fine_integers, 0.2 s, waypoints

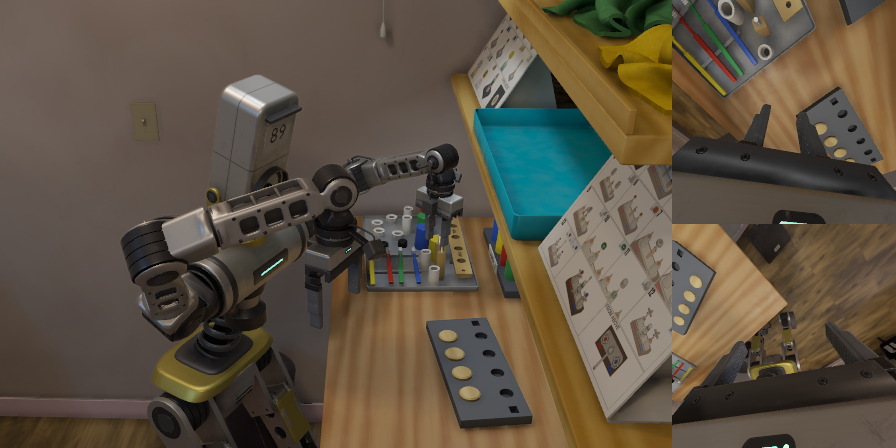R 367 -167 1230, 0 0 -100, 0 -100 0, 110. L 270 467 1035, 0 0 -100, 96 -28 0, 37. Base. Camera 936 -1092 1932, -47 76 -46, 85 52 -1
36701,-16703,123017,-31414,-3,-1,11000,26982,46668,103479,25147,18810,-83,3699,0,0,0

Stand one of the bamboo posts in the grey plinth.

36698,-16700,123027,-31414,-7,-6,11000,25682,50968,102136,23396,20932,2,3699,0,3,2
